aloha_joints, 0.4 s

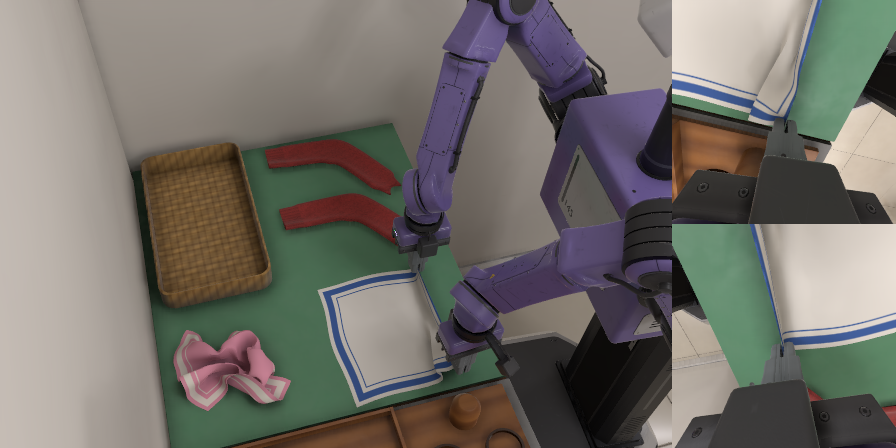R joints 149 5 29 126 -25 -38 -30, 376 -105 823, 0 0 -100, 100 6 0, 2. L joints 153 4 27 131 -25 -34 -19, 355 115 824, 1 0 -100, -99 -16 -1, 2. Torso joints 649. Base. Camera 688 678 1976, -12 -61 -78, -98 19 1
[2.669, 0.071, 0.479, 2.295, -0.432, -0.594, -0.332, 0.02, 2.601, 0.087, 0.500, 2.201, -0.444, -0.663, -0.522, 0.03, 0.649, 0.000, 0.000, 0.000]

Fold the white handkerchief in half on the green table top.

[2.594, 0.210, 0.498, 2.006, -0.268, -0.996, -0.452, 0.06, 2.512, 0.167, 0.549, 1.879, -0.254, -1.068, -0.620, 0.06, 0.649, 0.000, 0.000, 0.000]
